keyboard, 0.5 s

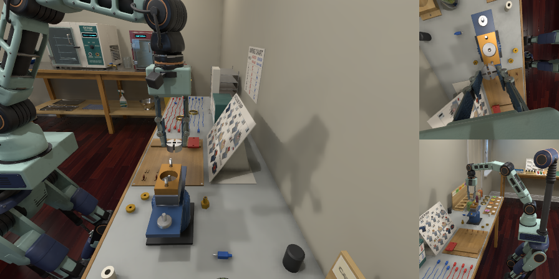R -88 241 460, 0 100 1, -100 0 -8, 41. Base. Camera 514, 2 47 88, 100 -3 0

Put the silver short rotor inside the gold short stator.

> a9 f34 s44 e2 x6
